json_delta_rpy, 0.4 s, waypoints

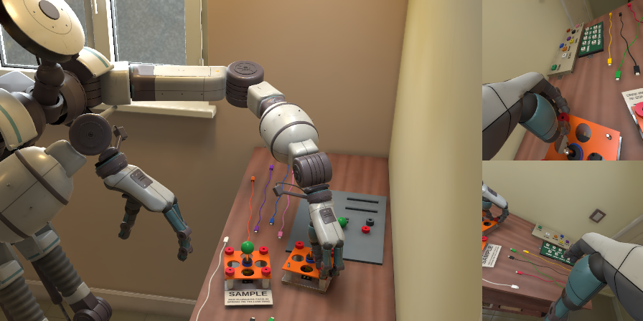R 619 -331 319, 0 0 -100, 100 0 0, 119, tips 21 -14 152, 30 130 154, 6 130 155. L 876 53 72, 1 0 -100, -73 68 -1, 13, tips 22 -42 153, 34 -76 154, 9 -74 154. Base. Camera 1216 -1279 1059, -35 82 -45, 92 40 1

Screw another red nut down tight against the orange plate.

{"right": {"position": {"x": -0.6, "y": -0.1, "z": 0.4}}, "left": {"position": {"x": 0.7, "y": 0.1, "z": 1.2}, "rotation": {"roll": -0.4, "pitch": 0.4, "yaw": -28.5}, "grip": 0.00, "thumb": {"thumb_x": -0.1, "thumb_y": -13.7, "thumb_z": -4.1}, "index": {"index_x": -1.9, "index_y": 8.7, "index_z": -2.4}, "middle": {"middle_x": 0.0, "middle_y": 5.0, "middle_z": -2.0}}}
